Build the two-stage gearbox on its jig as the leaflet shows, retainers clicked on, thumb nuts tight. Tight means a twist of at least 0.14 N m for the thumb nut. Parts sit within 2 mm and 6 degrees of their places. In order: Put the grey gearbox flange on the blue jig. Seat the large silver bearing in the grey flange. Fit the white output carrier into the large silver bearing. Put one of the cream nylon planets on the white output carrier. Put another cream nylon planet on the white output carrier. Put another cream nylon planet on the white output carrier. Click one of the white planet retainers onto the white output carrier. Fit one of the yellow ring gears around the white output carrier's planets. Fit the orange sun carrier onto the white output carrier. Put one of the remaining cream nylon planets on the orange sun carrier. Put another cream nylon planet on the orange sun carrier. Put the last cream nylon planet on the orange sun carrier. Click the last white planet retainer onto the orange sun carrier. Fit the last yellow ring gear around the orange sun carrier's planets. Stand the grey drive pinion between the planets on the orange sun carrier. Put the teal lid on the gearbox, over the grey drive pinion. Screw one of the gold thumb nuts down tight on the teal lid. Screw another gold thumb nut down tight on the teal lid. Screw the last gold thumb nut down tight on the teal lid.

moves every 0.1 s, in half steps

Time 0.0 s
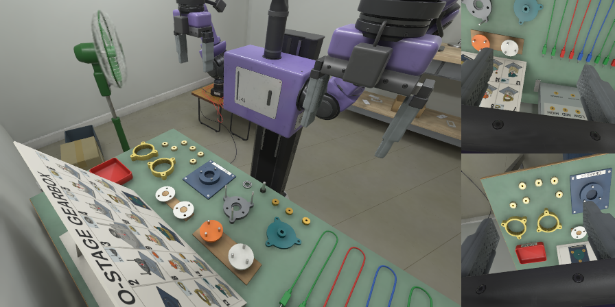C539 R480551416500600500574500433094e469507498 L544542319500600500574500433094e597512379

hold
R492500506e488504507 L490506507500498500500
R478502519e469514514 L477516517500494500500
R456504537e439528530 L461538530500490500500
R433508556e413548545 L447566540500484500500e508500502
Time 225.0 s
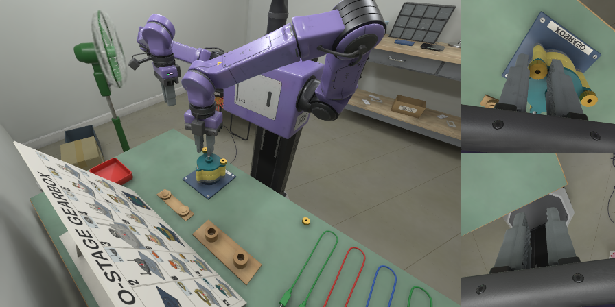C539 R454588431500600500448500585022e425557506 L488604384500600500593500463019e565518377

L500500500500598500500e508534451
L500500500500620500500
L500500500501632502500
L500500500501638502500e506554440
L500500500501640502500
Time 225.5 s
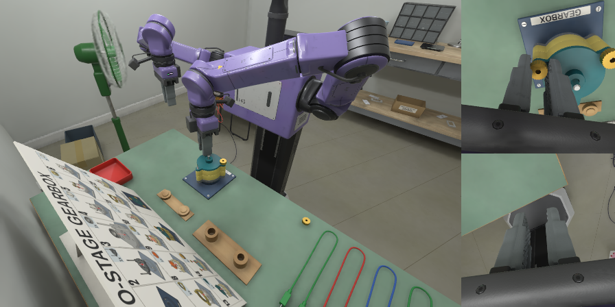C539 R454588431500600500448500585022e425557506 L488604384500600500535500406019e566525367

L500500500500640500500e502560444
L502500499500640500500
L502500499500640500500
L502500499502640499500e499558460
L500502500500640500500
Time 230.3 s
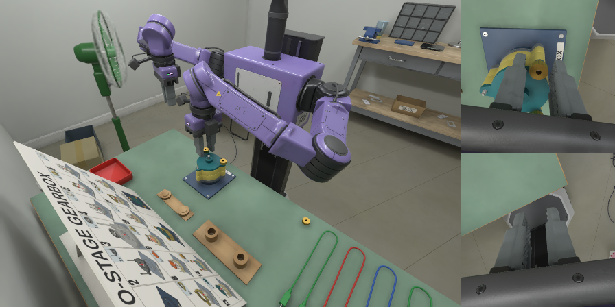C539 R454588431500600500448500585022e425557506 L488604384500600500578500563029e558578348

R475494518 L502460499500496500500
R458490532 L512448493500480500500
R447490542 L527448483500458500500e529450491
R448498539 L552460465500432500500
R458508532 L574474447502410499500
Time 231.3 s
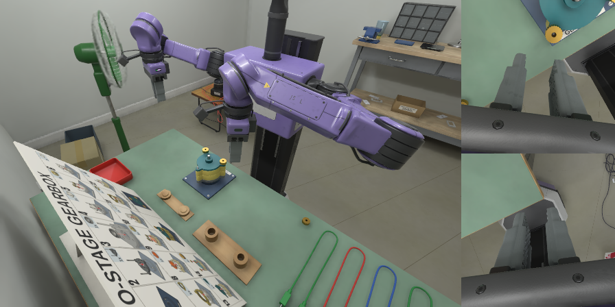C539 R443588440500600500448500585022e426561517 L511596367499600500489500599029e586563344

L599516431502384499500
L599520431501384497500
L599522431501384497500
L597524432501386497500
L597524432499386498500
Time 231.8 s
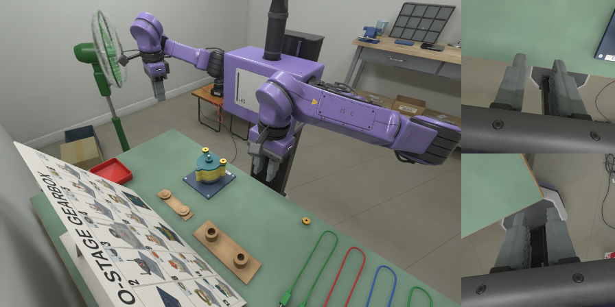C539 R443588440500600500448500585022e426561517 L530600354499600501422499562029e610564348

L596526430499386498500
L598526429499384498500
L597530432499384498500
L596530433499386498500
L584530441499400498500
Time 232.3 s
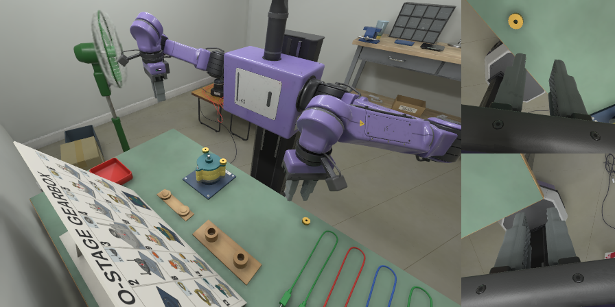C539 R443588440500600500448500585022e426561517 L549605340499600500401499488029e628569356

L569524452499418498500
L545516469499448498500
L523510483499472498500
L508504494
hold
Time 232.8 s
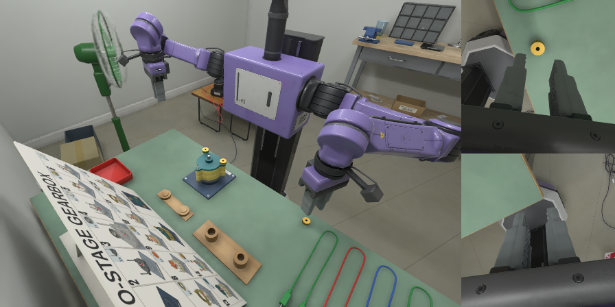C539 R443588440500600500448500585022e426561517 L556608335500600500409500459029e634573361

hold
hold
L500522500500500500507
L500544500
L500558500
L502558499
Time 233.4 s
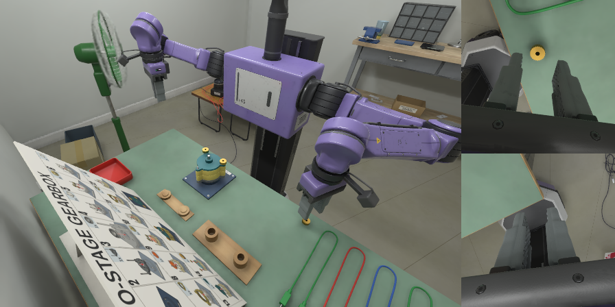C539 R443588440500600500448500585022e426560517 L556613335500600500409500459036e634574361

L502552499
L502546499
L500538500
L500528500
hold
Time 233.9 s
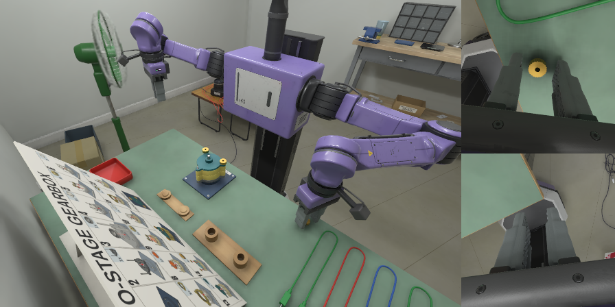C539 R443588440500600500448500585022e426560517 L556621335500600500409500459036e635575362

L501508502
hold
hold
hold
L500500500500500500464
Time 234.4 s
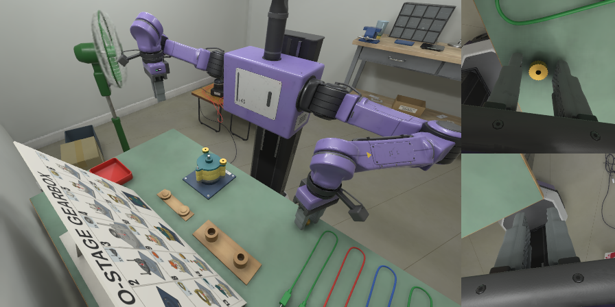C539 R443588440500600500448500585022e426560517 L556623335500600500409500459036e635575362

hold
hold
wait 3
L496482502500492500500
L492464502500480500500
L472446511500454500500
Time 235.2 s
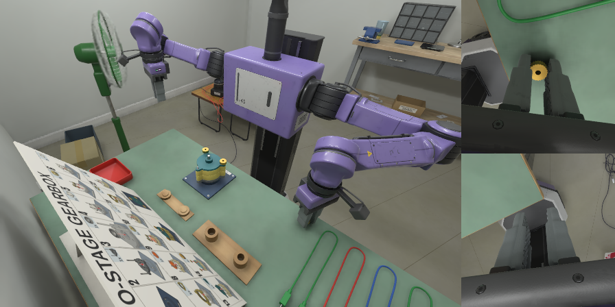C539 R443588439500600500448500585022e426560517 L556621335500600500410500456019e635575362

L452440521500428500500
L430440531500408500500
L417446535501396502500e433464454
L412452538501392502500e426462456
L408458540501390502500e421460458
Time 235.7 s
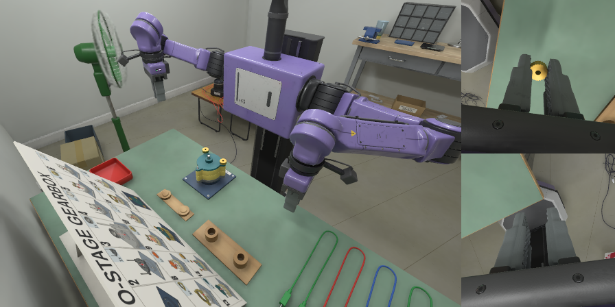C539 R443588440500600500448500585022e426560517 L543610340500600499449500414019e625569354

L405462542501390502500e417454463
L403464543501390502500e411448469
L403468543500390500500e412444475
L403470543500388500500
L402474541500388500500
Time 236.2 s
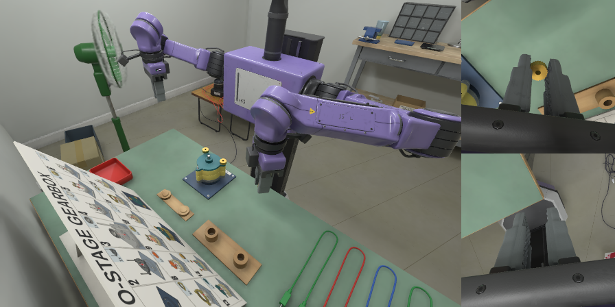C539 R443588440500600500448500585022e426560517 L524603349501600500522500402019e607558348

L402476541499388503500
L400478542499390503500e405438505
L400480542499390503500e405440513
L400484542501390502500e402442521
L400488542501390502500e401442528
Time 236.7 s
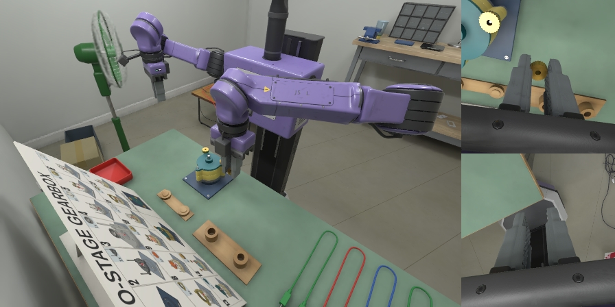C539 R443588440500600500448500585022e426560517 L505598357501600500583499444019e588545349

L398494543499390503500e401446535
L400498542498392501500e402450541
L413504537498404501500e413460540
L429508529499420503500e430472535
L453508518499448503500
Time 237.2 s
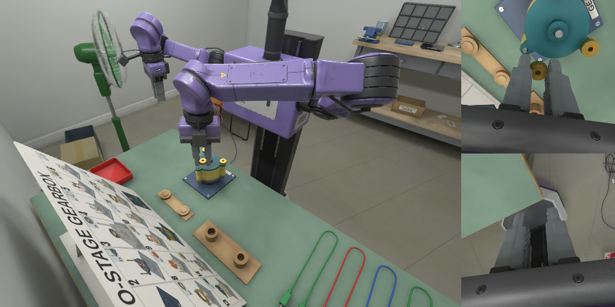C539 R443588440500600500448500585022e426560517 L486598365501600500600499510019e569536357

hold
hold
L498500501501496502500
hold
hold
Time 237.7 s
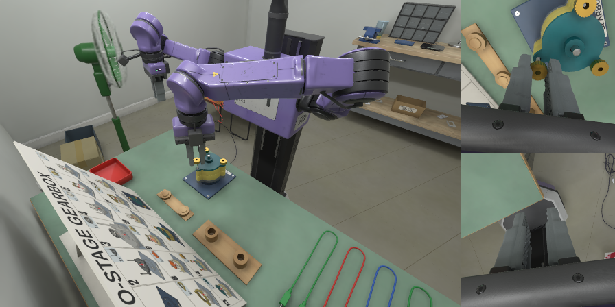C539 R443588440500600500448500585022e426560517 L483599366500600500598500522019e566535358

L500510500
L500520500
L502526499
L502524499
L501518502
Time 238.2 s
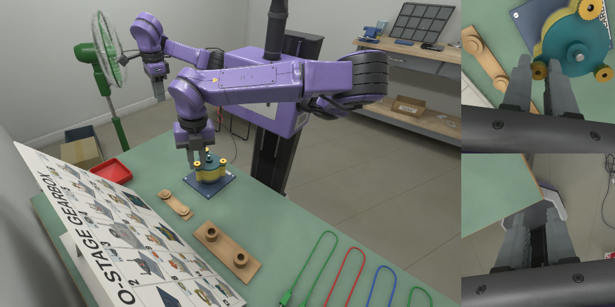C539 R443588440500600500448500585022e426560517 L483603366500600500598500522019e566536358

L500512500
L500506500
hold
hold
L500502500500530500500e500514491
L500502500500564500500
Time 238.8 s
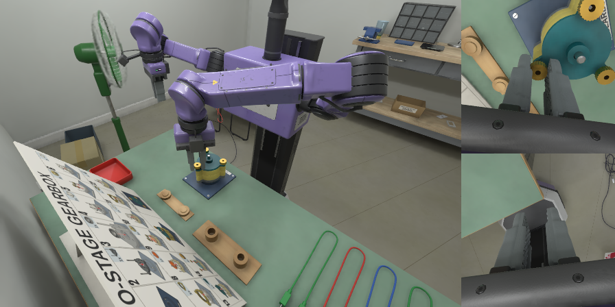C539 R443588440500600500448500585022e426560517 L483603366500600500598500522019e566537357

L500502500500598500500e502540474
L500502500500620500500
L500502500500634500500e501552472
L500502500500640500500
L500502500500642500500e498554476
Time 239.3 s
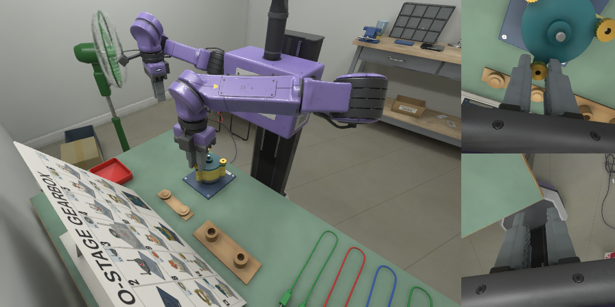C539 R443588440500600500448500585022e426561517 L483604366500600500589500454019e566545353

L500502500500642500500
L500502500500640500500e496554480
L500502500500640500500
L500502500500642500500e493556483
L500502500500642500500
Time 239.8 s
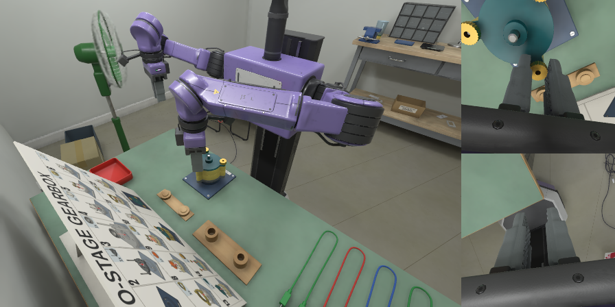C539 R443588440500600500448500585022e426561517 L483604366500600500503500400019e565554349

L500502500500642500500e489558488
R500500500 L500502500500642500500
L500502500500642500500e489556492
L500502500500642500500
L500502500500642500500e485556497
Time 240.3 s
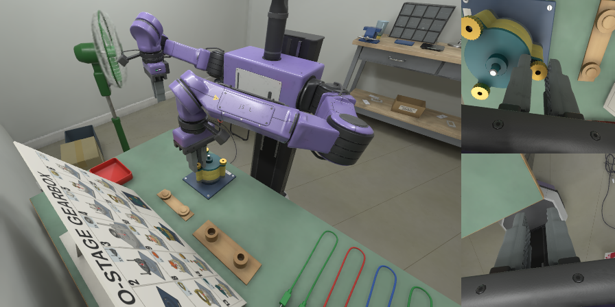C539 R443588439500600500448500585022e426560517 L483604366500600500420500440019e564565347

L498502501500640500500
L500502500500640500500e487554500
L501502502500640500500
L500502500500642500500
L500502500500642500500e489524501
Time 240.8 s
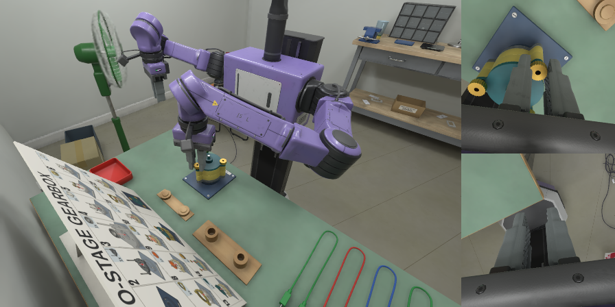C539 R443588439500600500448500585022e426561517 L483604366500600500405500532019e561574347

L500502500500642500500e496512500
L501502502500640500500e499502498
L501502502500640500500e500506500
L501502502500638500500e497500499
L500502500500630500500e499500498
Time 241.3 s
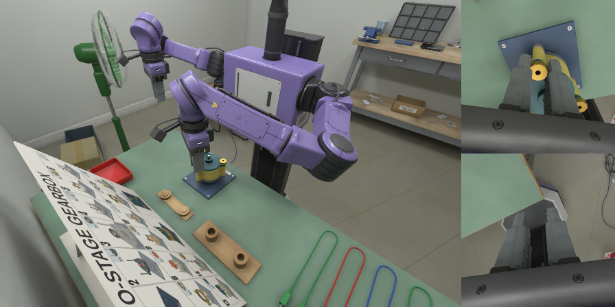C539 R443588439500600500448500585022e426560517 L483604366500600500471500596019e561576347

L500502500500612500500
L500502500500578500500e499500498
hold
hold
hold
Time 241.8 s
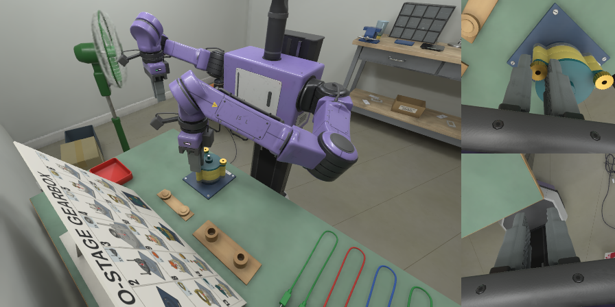C539 R443588440500600500448500585022e426560517 L483604366500600500522500597019e561576347

hold
hold
L500500500500468500515
L500500500500434500510
L500498500500396500500e514460497
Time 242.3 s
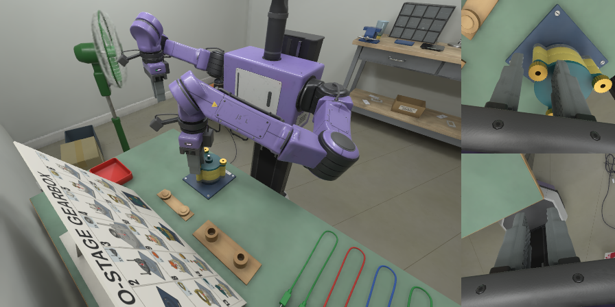C539 R443588439500600500448500585022e426560517 L483604366500600500511500599030e561574347

L502498499500374500500
L502498499500362500500e513452500
L502498499500356500500
L500498500500354500500e509452504
L500500500500354500500
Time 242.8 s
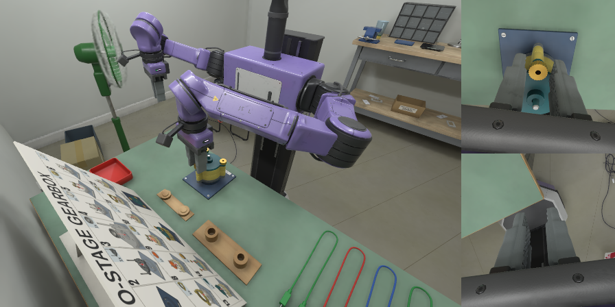C539 R443588439500600500448500585022e426560517 L483604366500600500428500569029e564564347

L500500500500354500500
L500498500500354500500e510448510
L500498500500354500500
L500498500500354500500e507454512
L500500500500354500500
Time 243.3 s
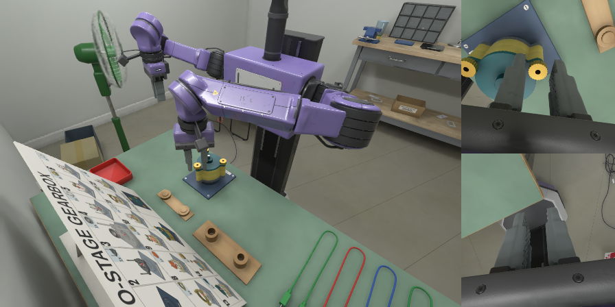C539 R443588439500600500448500585022e426561517 L483604366500600500401500487029e565554349

L500500500500354500500
L500500500500354500500e506448520
L500498500500354500500
L502498499500354500500e503450523
L502498499500354500500
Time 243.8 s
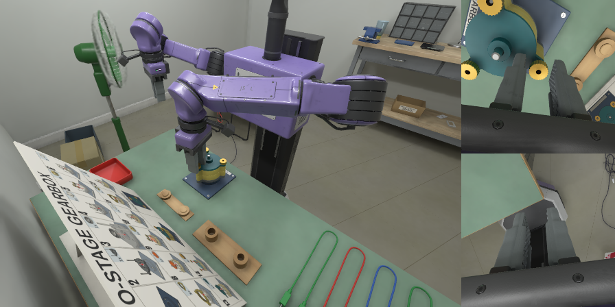C539 R443588439500600500448500585022e426560517 L483604366500600500458500409029e566543353

L502500499500354500500e500450530
L500500500500354500500
L500500500500352500500e497452536
L500498500500352500500
L500498500500354500500e493452542
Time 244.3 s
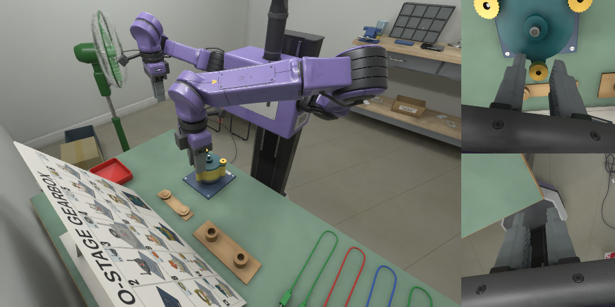C539 R443588440500600500448500585022e426561517 L483604366500600500562500421029e566533360

L499498498500356500500
L499498498500366500500e491456543
L501498497498384501500
L502500499498420501500
L502500499
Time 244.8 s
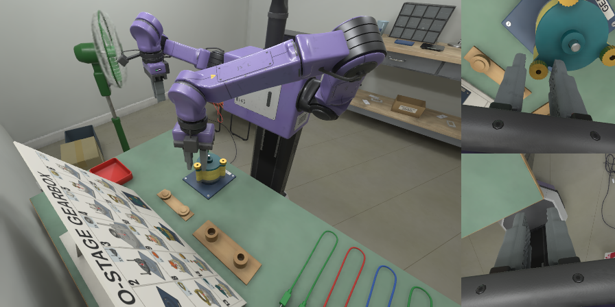C539 R443588440500600500448500585022e426560517 L483604366500600500600500496029e564525368

L500500500500482500500
hold
hold
hold
L501500502500530500480e505514484
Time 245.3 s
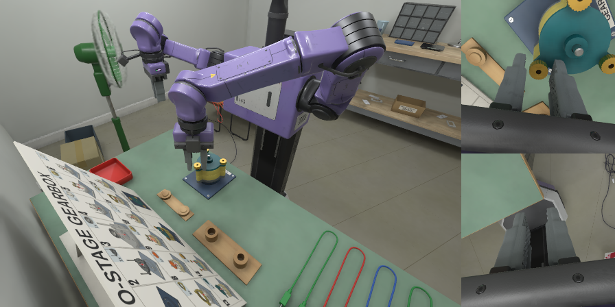C539 R443588439500600500448500585022e426560517 L483604366500600500600500504029e564524369

L501500502500564500500
L500500500500598500500
L500500500500620500500e510542456
L500500500500632500500
L500500500500636500500e509552452
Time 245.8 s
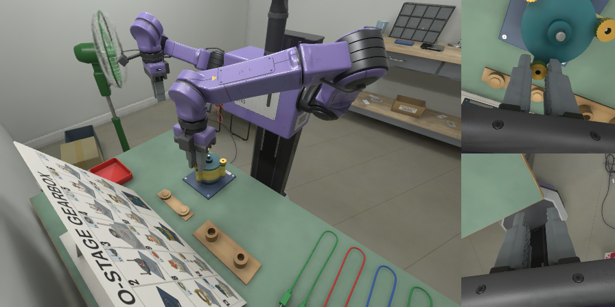C539 R443588439500600500448500585022e426561517 L483604366500600500589500454019e565530363

L500502500500638500500
L500502500500638500500
L500502500500640500500e503552464
L500502500500640500500
L500502500500640500500e499556469
